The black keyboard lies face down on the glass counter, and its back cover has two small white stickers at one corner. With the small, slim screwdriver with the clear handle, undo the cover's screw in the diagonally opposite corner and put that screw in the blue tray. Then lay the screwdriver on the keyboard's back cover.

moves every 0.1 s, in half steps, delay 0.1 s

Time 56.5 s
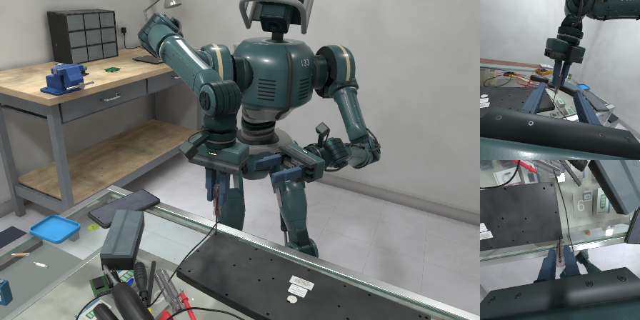C526 R488605417500600500414500551016e451535480 L512597433416500446446499584055e601620521

R500500500501608502500e499502498
R501500502501606502500
R500500500500606500500e500500500
R502498499500600500500e500502500
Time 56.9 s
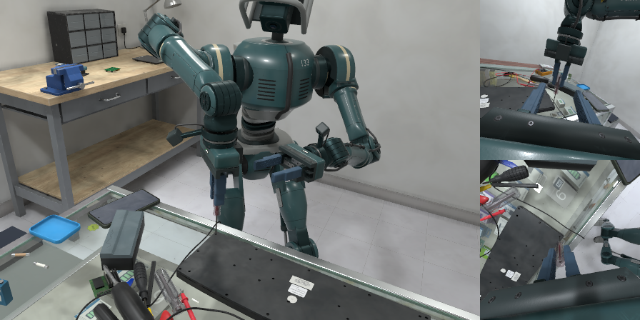C526 R488605417500600500476500597016e451536480 L512597433416500446446499584055e601620521

R500500500500580500500
R500500500501552502500
R500500500500526500500
R500500500500508500500
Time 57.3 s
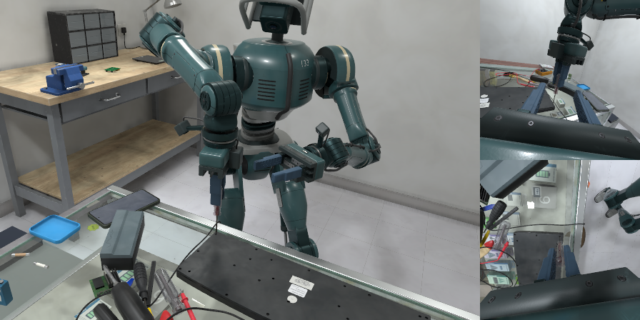C526 R488605417500600500526500597016e452535480 L512597433416500446446499584055e601620521

hold
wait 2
R499502498
R499504498
R500504500
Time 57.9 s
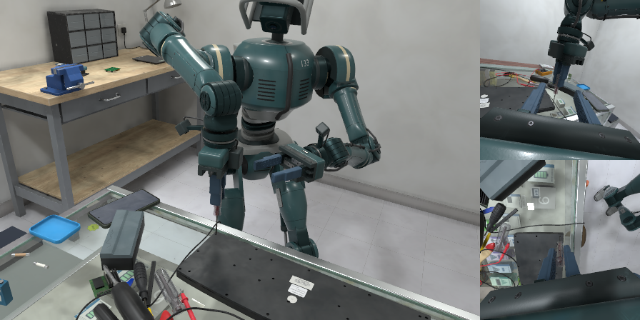C526 R488605416500600500527500596016e452535480 L512597433416500446446499584055e601620521

R500504500
R500504500
R500504500500492500500
R500504500500472500500
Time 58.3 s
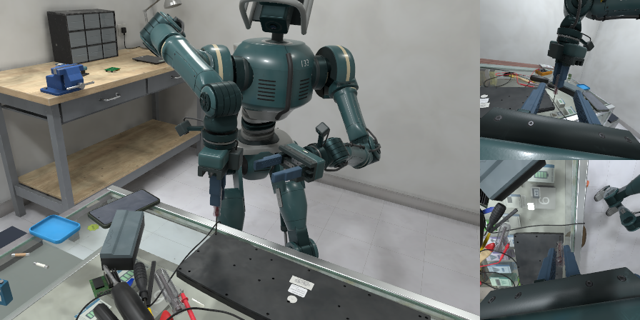C526 R488606417500600500527500596016e452535480 L512597433416500446446499584055e601620521

R500504500499448498500
R500502500499424498500
R500504500499408498500
R500504500500402500500
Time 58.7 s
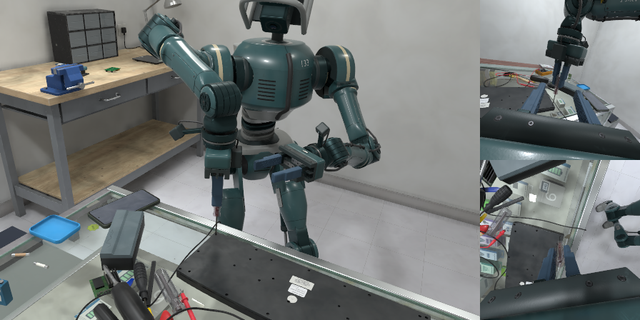C526 R488606417500600500484500599016e450536480 L512597433416500446446499584055e601620521

R500504500501402497500
R498504501501402497500
R498504501499402498500
R500504500500400500500
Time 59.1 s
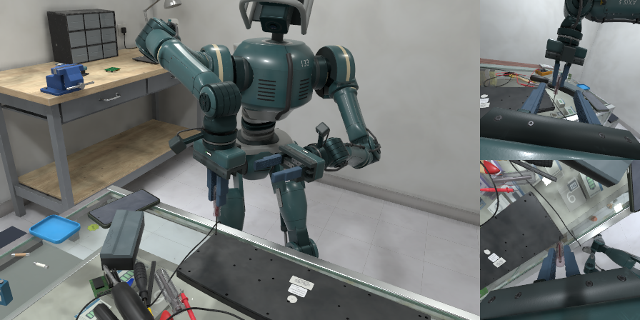C526 R487606417500600500423500564016e449539479 L512597433416500446446499584055e601620521

R500504500500402500500
R500506500500402500500
R498504501499402498500
R497504499500402500500
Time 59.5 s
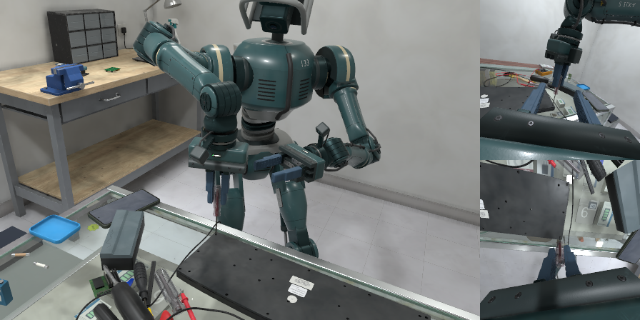C526 R488606417500600500400500507016e448540479 L512597433416500446446499584055e601620521

R499504498502402499500
R499504498500400500500
R498504501499402498500
R498504501499402498500
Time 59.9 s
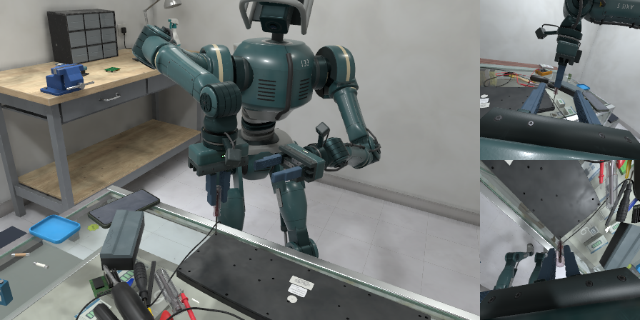C526 R488606417500600500426500433016e447542479 L512597433416500446446499584055e601620521

R499506498500400500500
R499504498500400500500
R499504498500402500500
R499504498499402498500
